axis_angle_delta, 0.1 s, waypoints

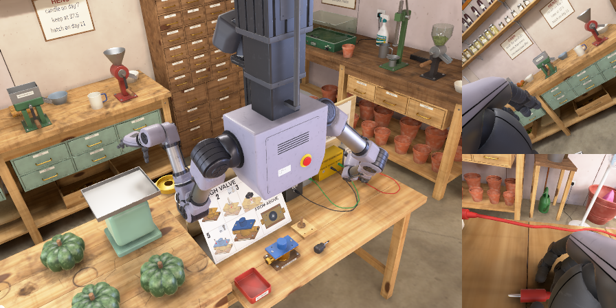R 214 -696 778, 41 -3 -91, -34 -93 -12, 12, tips 15 28 108, 23 65 109, 5 43 74, -11 40 66, -27 38 59. L 518 314 1221, 35 7 -93, -91 -22 -36, 96, tips 15 12 123, 26 -105 124, 5 -106 125, -16 -106 122, -40 -102 103. Base. Camera -861 670 2066, 72 -42 -55, -54 -84 -8

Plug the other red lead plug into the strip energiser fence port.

right position: -0.2 0.1 -0.2; rotation: -0.09 0.13 0.99 0.4; gripper: 0.6; thumb: 0.0 0.4 0.0; index: -0.1 -0.4 0.1; middle: 0.0 0.0 -0.1; ring: 0.0 0.0 -0.1; little: 0.0 0.0 0.0
left position: 0.0 0.0 0.0; middle: 0.0 0.0 0.0
base: 0.0 0.0 0.1
